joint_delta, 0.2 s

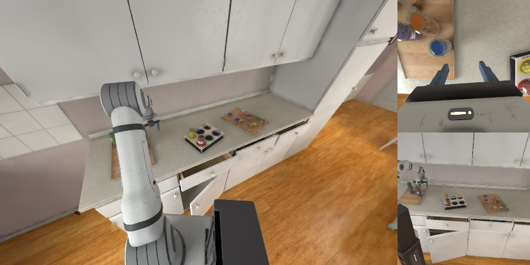R joints 71 37 86 3 49 -18, 274 -592 171, 7 -11 -99, -82 -58 0, 73. Torso joints 587. Base. Head -87 41. Camera -72 66 742, 4 -75 -66, -100 -5 0

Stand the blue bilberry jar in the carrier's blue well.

R459524476507490471500 B500500500
